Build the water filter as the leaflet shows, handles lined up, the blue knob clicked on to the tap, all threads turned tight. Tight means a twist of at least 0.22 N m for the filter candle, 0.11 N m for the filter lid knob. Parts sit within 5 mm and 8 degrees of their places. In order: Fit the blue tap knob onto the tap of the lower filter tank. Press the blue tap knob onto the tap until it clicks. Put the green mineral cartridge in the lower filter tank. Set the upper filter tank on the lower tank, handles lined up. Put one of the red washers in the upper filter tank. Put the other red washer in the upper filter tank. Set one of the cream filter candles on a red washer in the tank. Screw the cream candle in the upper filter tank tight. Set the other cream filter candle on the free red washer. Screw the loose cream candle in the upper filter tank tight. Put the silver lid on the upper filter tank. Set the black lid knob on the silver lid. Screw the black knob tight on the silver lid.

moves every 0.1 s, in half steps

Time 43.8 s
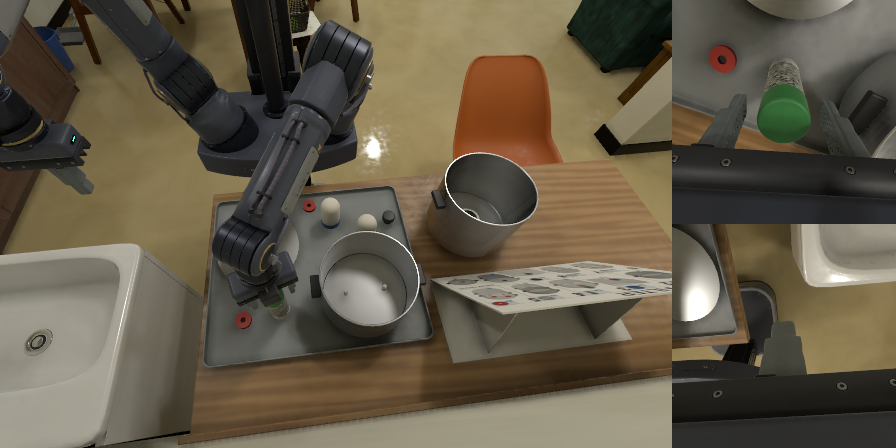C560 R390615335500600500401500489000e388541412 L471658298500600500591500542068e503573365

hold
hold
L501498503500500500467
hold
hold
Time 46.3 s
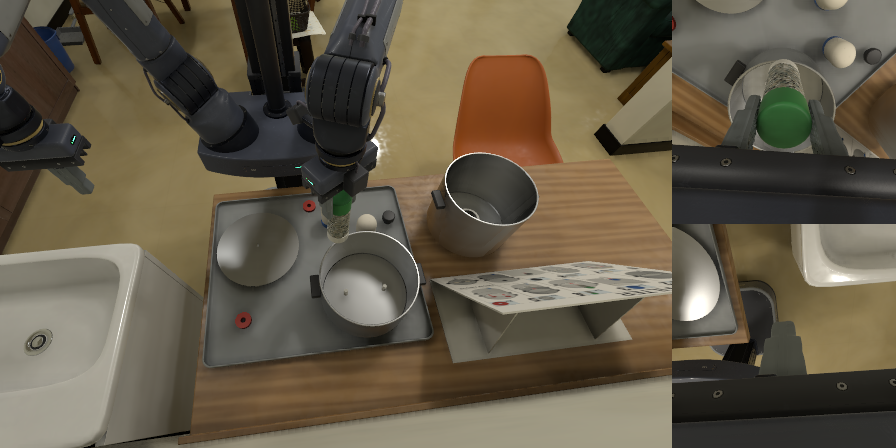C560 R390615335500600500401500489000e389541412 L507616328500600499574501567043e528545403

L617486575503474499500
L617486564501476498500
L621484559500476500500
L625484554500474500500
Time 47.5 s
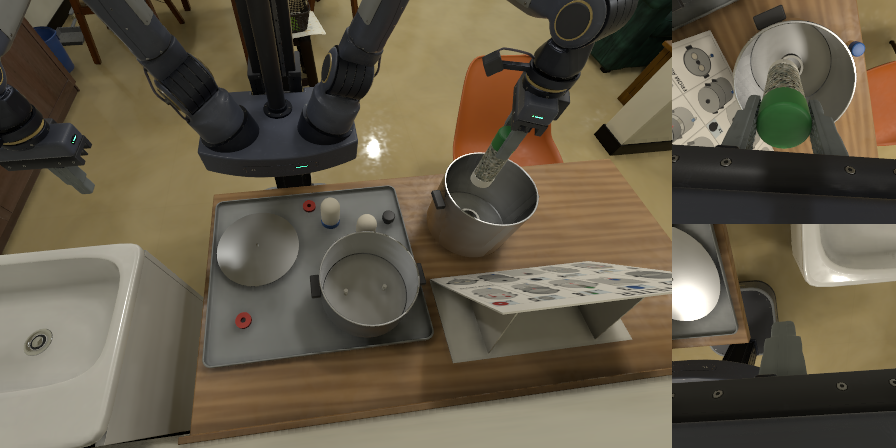C560 R390615335500600500401500489000e389541412 L585609356500600500530500595043e541545421

L554516514500490500500
L527512508500494500500
hold
hold
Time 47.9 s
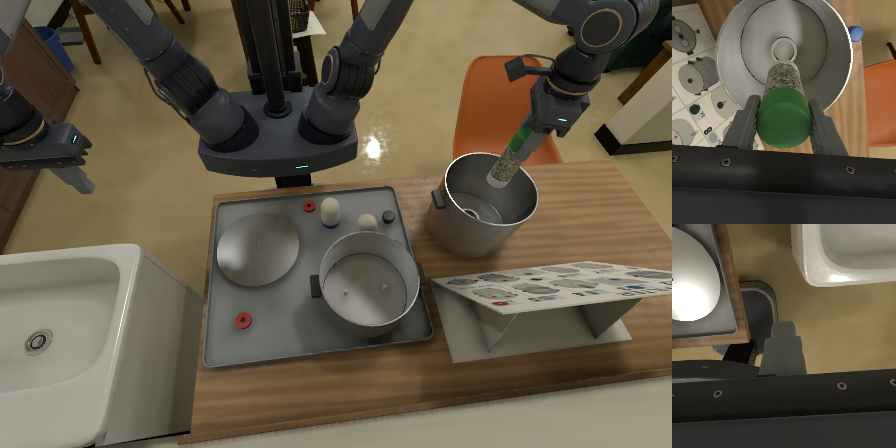C560 R390615335500600500401500489000e389541412 L593612357500600500525500597043e543546418

hold
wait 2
L497498501
L496498500
hold
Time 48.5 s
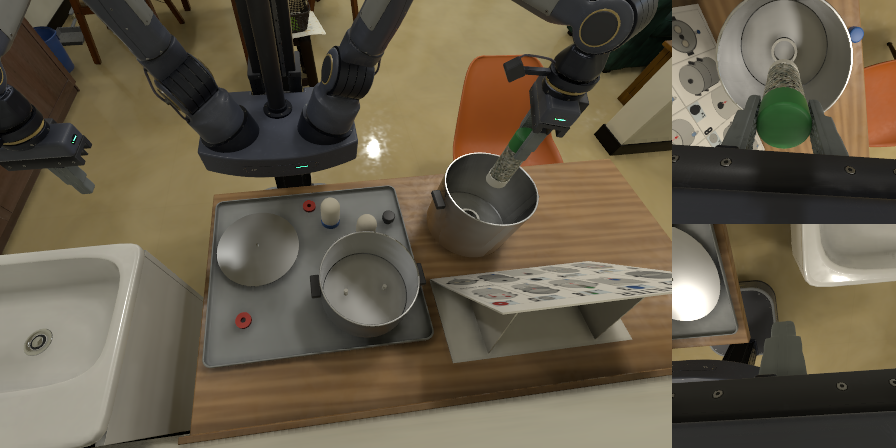C560 R390615335500600500401500489000e389541412 L592612357500600500525500597043e543546418

hold
hold
L499516502
L499536502
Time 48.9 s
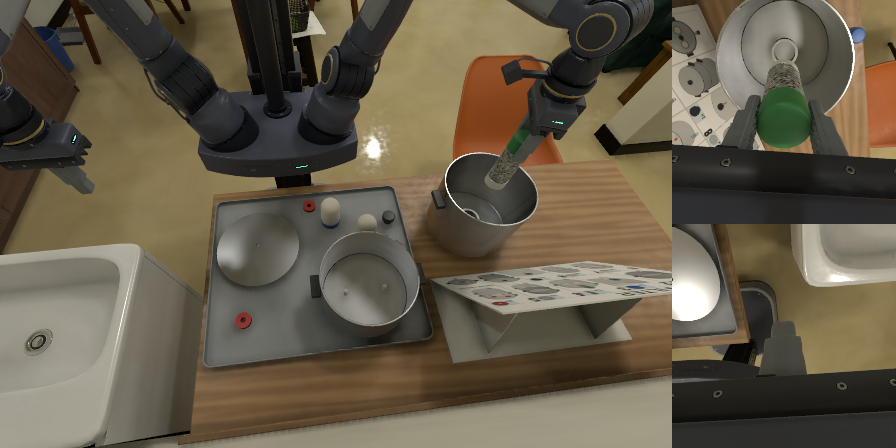C560 R390615335500600500401500489000e389541412 L592614357500600500526500597043e543546418

L499560502
L499572502
L499578502
L499580504
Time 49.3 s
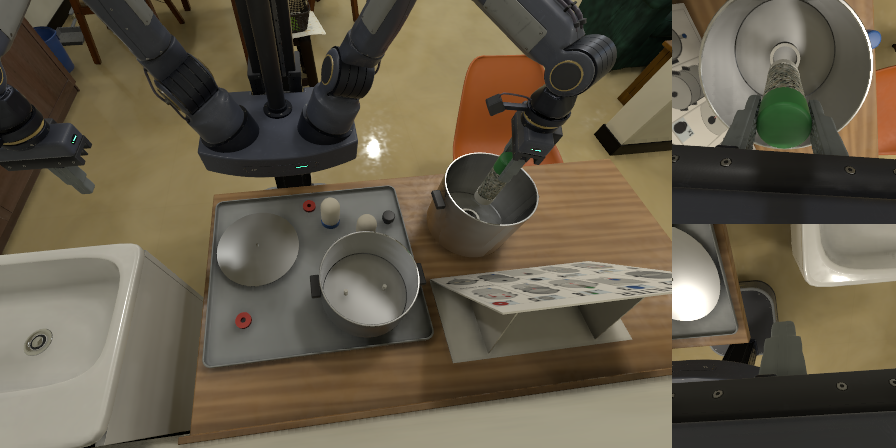C560 R390615335500600500401500489000e389541412 L592630357500600500526500597043e544547415

L499580504
L499580504
L499570502
L499560502
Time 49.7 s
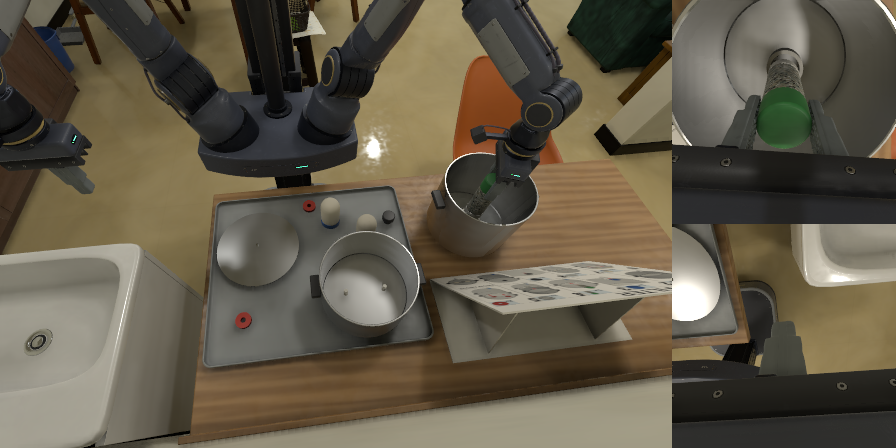C560 R390615335500600500401500489000e389541412 L592646357500600500525500597043e546550409

L499544502
L499532502
L499524502
L497522501
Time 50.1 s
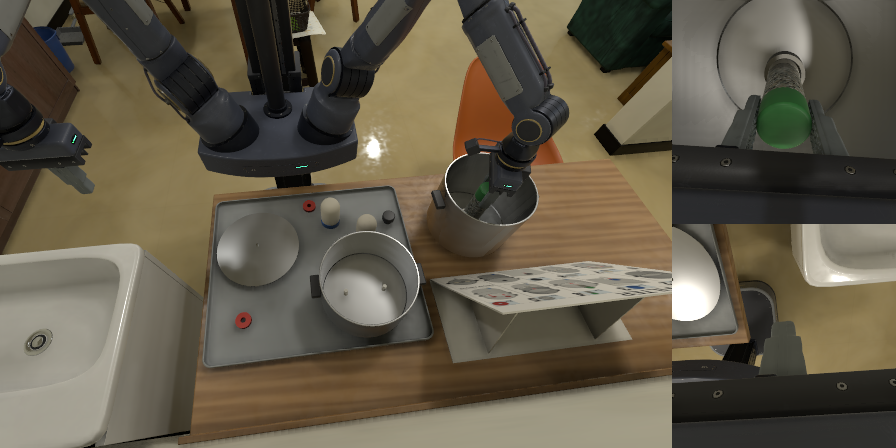C560 R390615335500600500401500489000e389541412 L592654357500600500525500597043e548552406

L497522501
L499518502
L499510502
hold
hold
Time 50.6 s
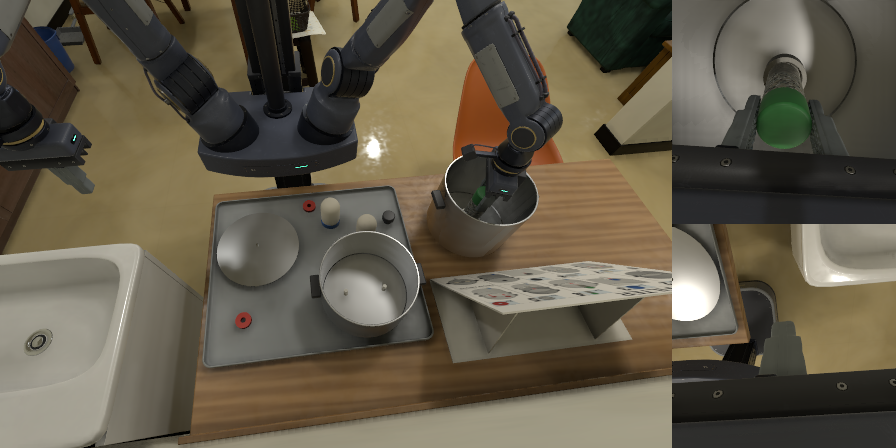C560 R390615335500600500401500489000e389541412 L592657357500600500526500597043e549553404

L499498502
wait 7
L499498502500500500512
hold
hold
hold
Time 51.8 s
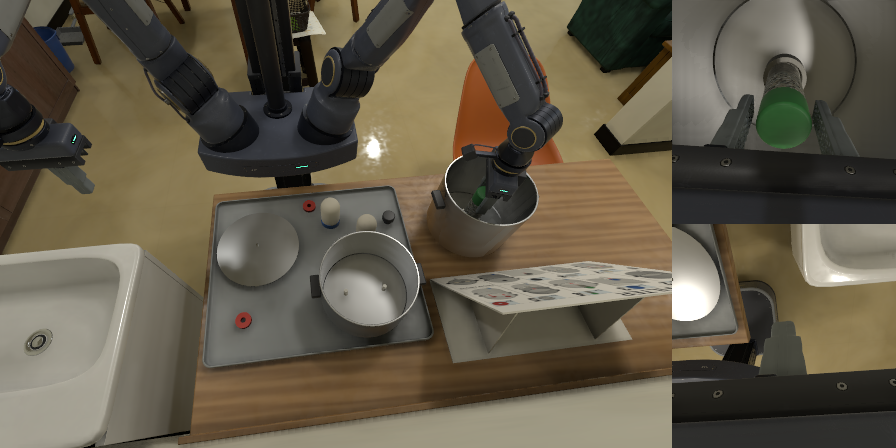C560 R390615335500600500401500489000e389541412 L592657357500600500526500597055e549553404

L499494502
L497472501
L493444502500502500500
L480416501500504500500
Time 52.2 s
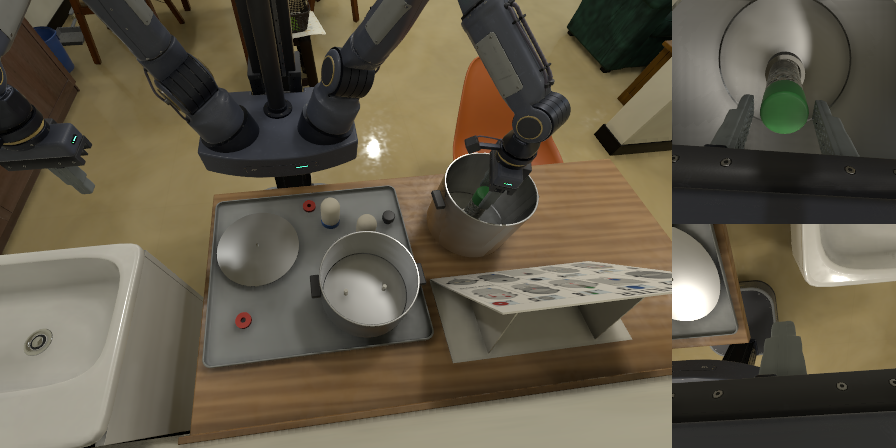C560 R390615335500600500401500489000e389541412 L591649357500600500526500596055e547551407

L461402502500508500496
L426416502500514500500
L395442500500520500492
L380478495500524500500
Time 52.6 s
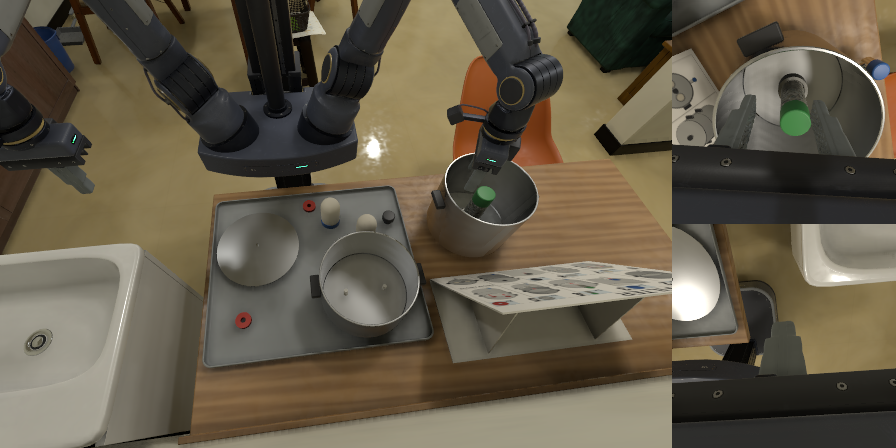C560 R390615335500600500401500489000e389541412 L575634357501600500537500593047e541545419

L376500482500528500491
L381510459500530500500
L394512436500528500496
L406514415501528503500
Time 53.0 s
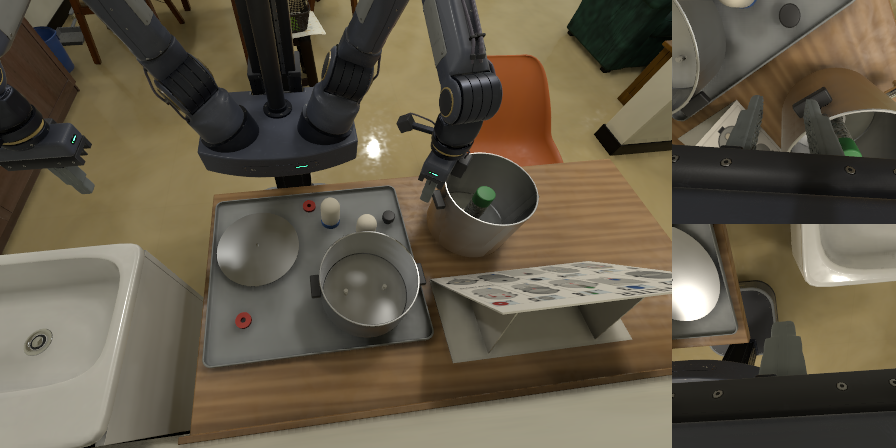C560 R390615335500600500401500489000e389541411 L551637347501600500555500583038e539544419

L420516403501526503500
L437528407499522502500
L449542420498520499500
L467550451498512499500
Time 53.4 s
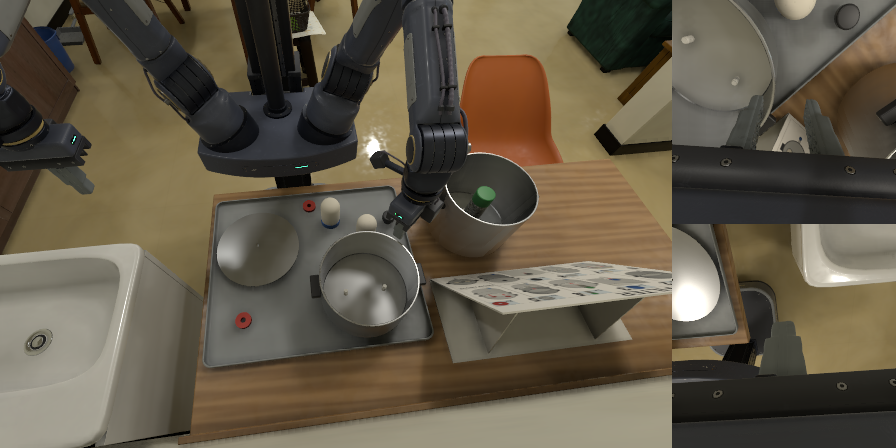C560 R390615335500600500401500489000e389541412 L538644328501600501568499573038e535549400

L484546479497506501497
L497528497
hold
L502498501500500500500
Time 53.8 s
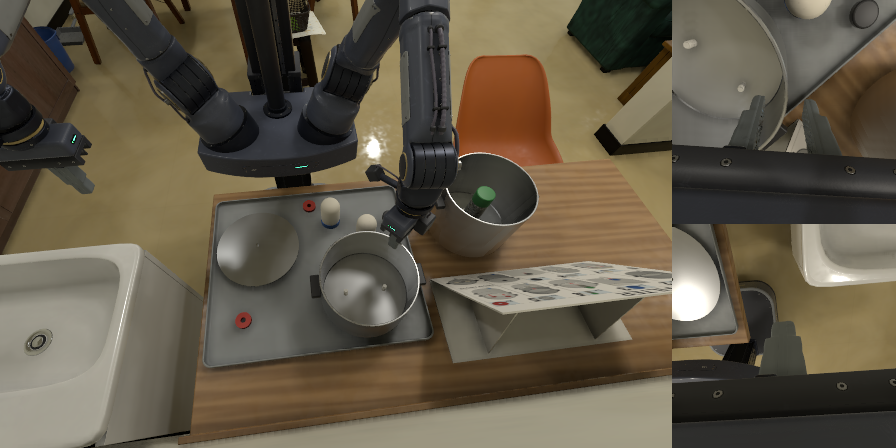C560 R390615335500600500401500489000e388541412 L537649327500600500569500573035e534551395

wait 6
L501498503
hold
hold
L501502503
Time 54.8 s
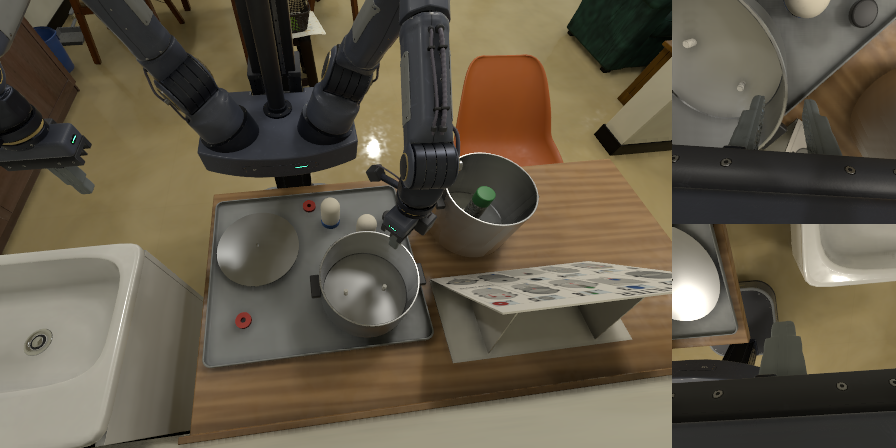C560 R390615335500600500401500489000e388541412 L537648327500600500569500573035e534551395

L501518503
L502538505
L502552505
L501558503
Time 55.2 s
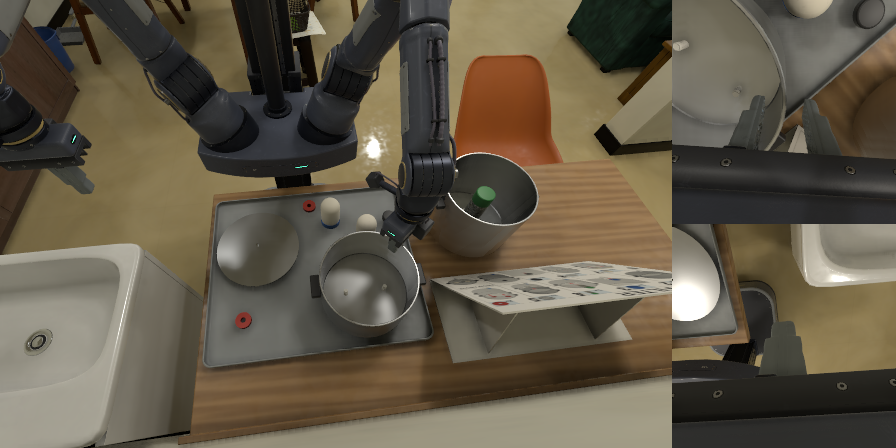C560 R390615335500600500401500489000e389541412 L538655327500600500569500573035e535552392

L499556502
L499552502
L501542503
L501532503
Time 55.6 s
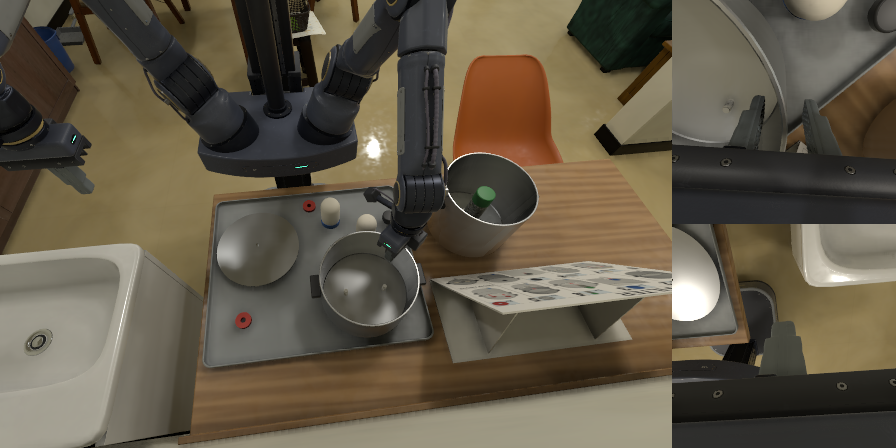C560 R390615335500600500401500489000e388541412 L538666327500600500569500573035e535556386

L499516502
hold
hold
L499498502500498500465
hold
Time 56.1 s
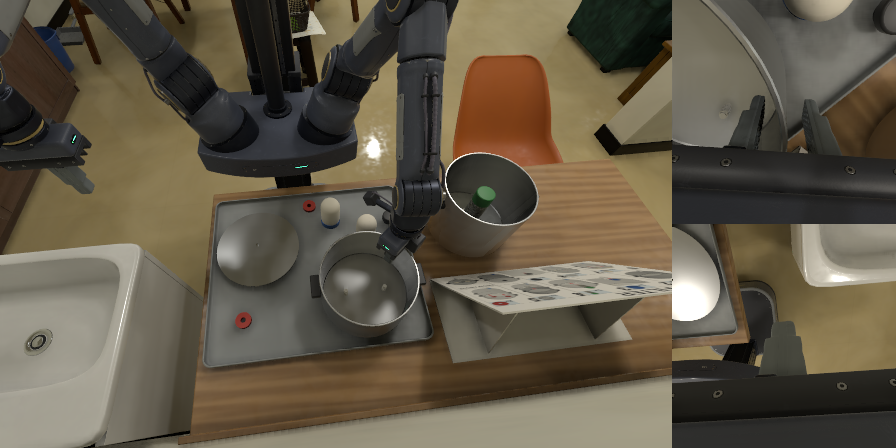C560 R390615335500600500401500489000e388541412 L538669327500600500568500573035e535557385

L500498500500500500500
hold
L501498503
hold
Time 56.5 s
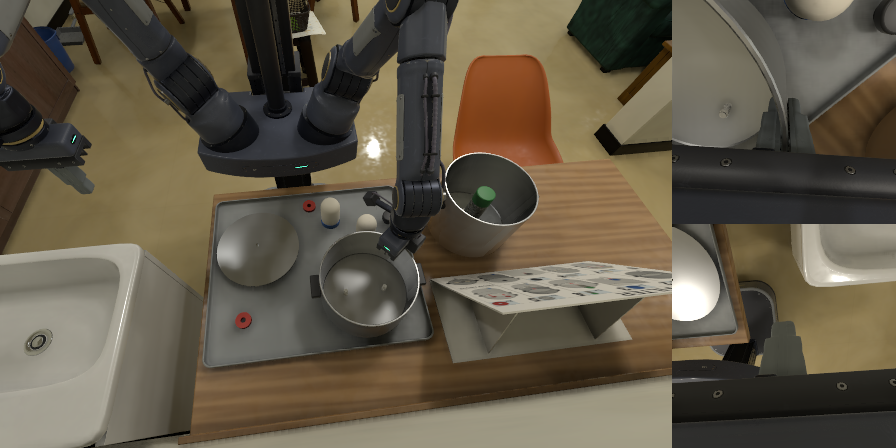C560 R390615335500600500401500489000e388541412 L538669327500600500568500573004e535557385

hold
hold
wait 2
L501470503
L500440504
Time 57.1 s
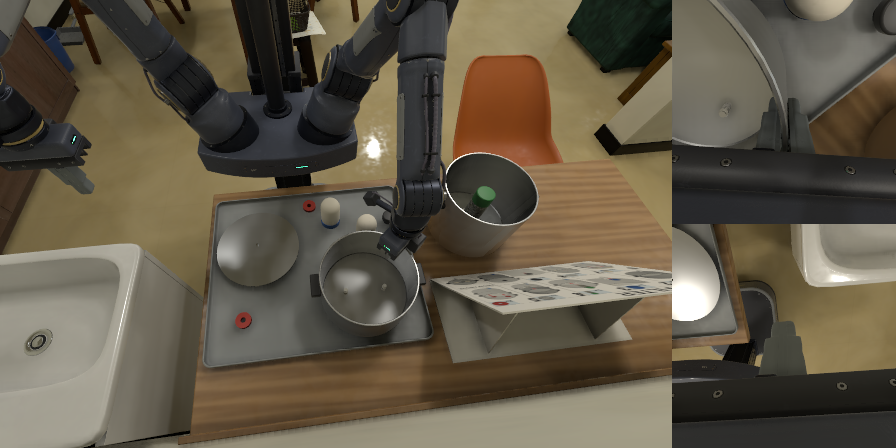C560 R390615335500600500401500489000e388541412 L538667328501600501568498573004e535557386

L504406501
L510384506
L520378514
L532384523
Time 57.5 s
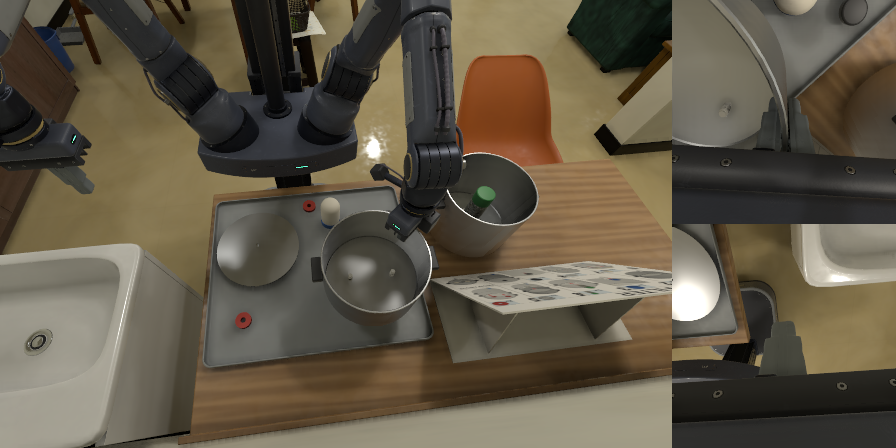C560 R390615335500600500401500489000e388541412 L541646329501600502569498573004e535550397

L545398532
L558404539
L569418548
L578432554
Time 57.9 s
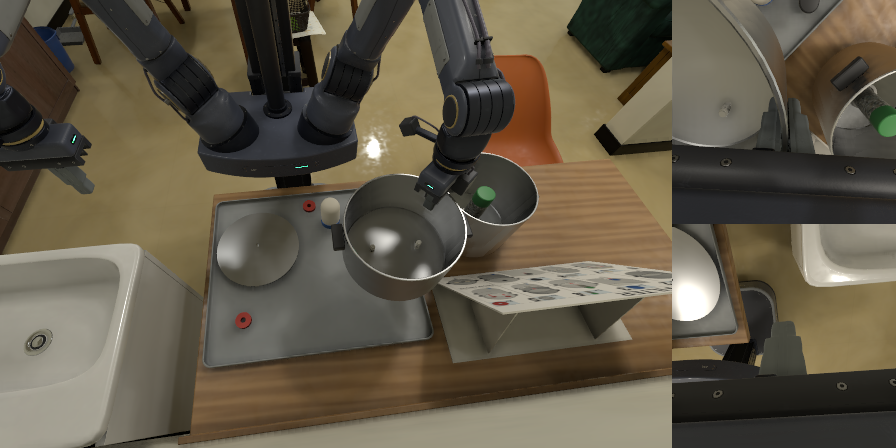C560 R390615335500600500401500489000e388541412 L552627337501600502569498573004e538546410

L585446558
L590454562
L591466565497496503500
L593474566
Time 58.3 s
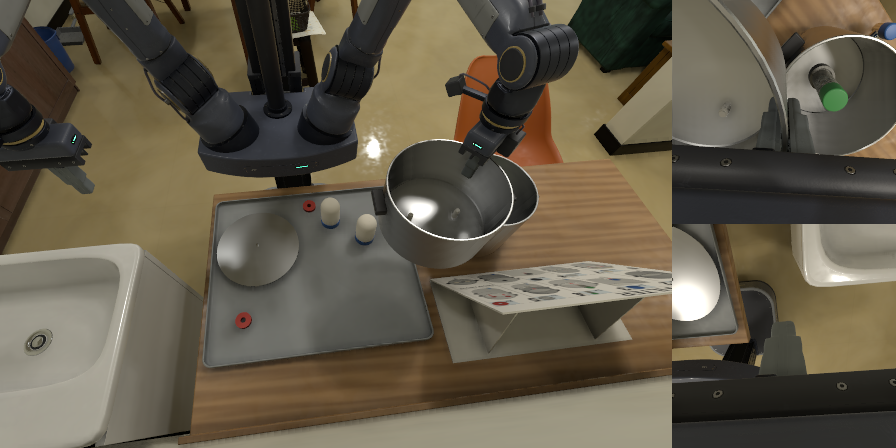C560 R390615335500600500401500489000e389541412 L570618349501600501568499573004e540544420

L595480566
L595482566
L594486568
L593490566496498500500
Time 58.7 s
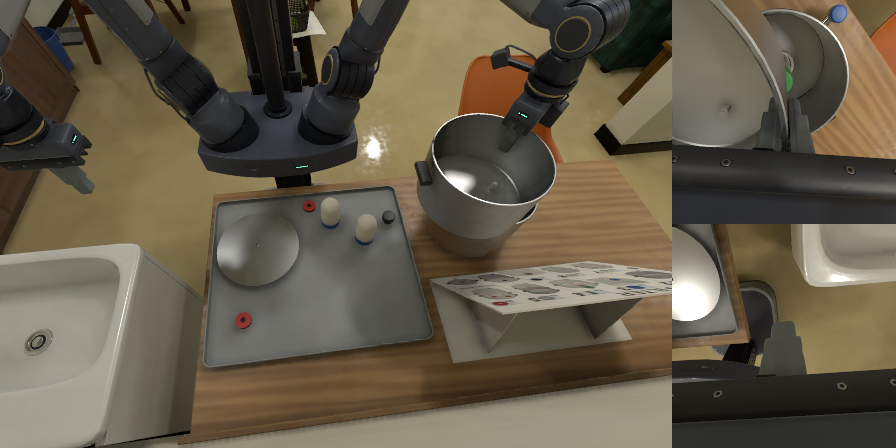C560 R390615335500600500401500489000e389541412 L591615363500600501568499573004e542545423

L589498564
L582508559
L562524545
L535532526
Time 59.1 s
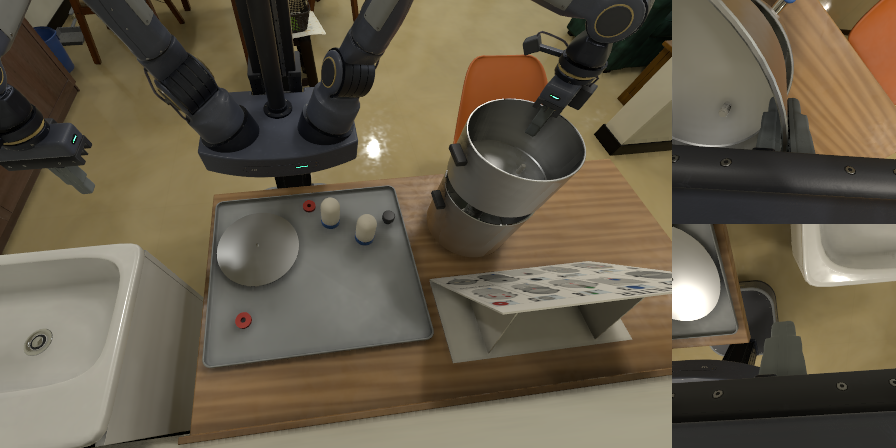C560 R390615335500600500401500489000e389541412 L608618375501600501567499574004e545546421

L511522511
L500504504
L496494500
hold
